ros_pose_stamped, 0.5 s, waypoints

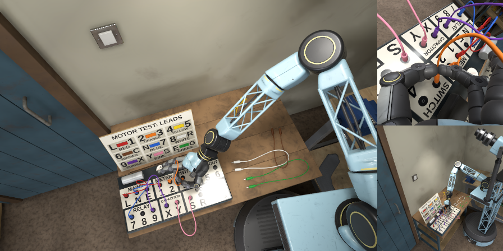R 331 560 109, -37 66 -66, 66 68 31, 0, tips 0 -16 158, 30 102 173, 0 4 161, -30 102 172. Camera 108 483 1172, 42 0 -91, -14 -99 -6
pose: {position: {x: 0.3315, y: 0.5598, z: 0.1093}, orientation: {x: -0.283, y: -0.866, z: -0.280, w: 0.304}}
gripper: {position: 0.0000}
thumb: {thumb_x: 0.0000, thumb_y: -0.0155, thumb_z: 0.1583}
index: {index_x: 0.0303, index_y: 0.1024, index_z: 0.1726}
middle: {middle_x: 0.0000, middle_y: 0.0040, middle_z: 0.1614}
ring: {ring_x: -0.0303, ring_y: 0.1025, ring_z: 0.1722}

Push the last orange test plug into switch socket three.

pose: {position: {x: 0.3464, y: 0.5582, z: 0.1057}, orientation: {x: -0.283, y: -0.866, z: -0.281, w: 0.303}}
thumb: {thumb_x: 0.0000, thumb_y: -0.0106, thumb_z: 0.1551}
index: {index_x: 0.0303, index_y: 0.0974, index_z: 0.1746}
middle: {middle_x: 0.0000, middle_y: -0.0040, middle_z: 0.1562}
ring: {ring_x: -0.0303, ring_y: 0.0975, ring_z: 0.1752}
